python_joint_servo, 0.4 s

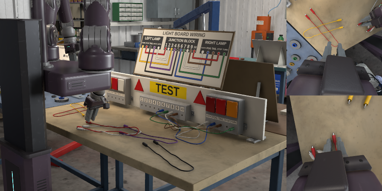R joints -50 36 72 56 91 17 -136, 273 165 30, -5 40 -91, 99 12 0, 21. L joints 40 23 5 125 18 28 -101, 329 373 260, 10 -11 -99, -71 -71 1, 21. Torso joints 873. Base. Camera -748 -1298 530, 67 71 -21, 73 -69 0
right.servo_j([-0.867, 0.623, 1.257, 0.969, 1.587, 0.303, -2.371])
right.gripper.move(0.021)
left.servo_j([0.700, 0.403, 0.080, 2.183, 0.314, 0.490, -1.761])
left.gripper.move(0.021)
torso.move(0.873)
base.move(0.000, 0.000, 0.000)

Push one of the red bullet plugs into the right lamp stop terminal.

right.servo_j([-0.865, 0.676, 1.271, 0.907, 1.598, 0.303, -2.385])
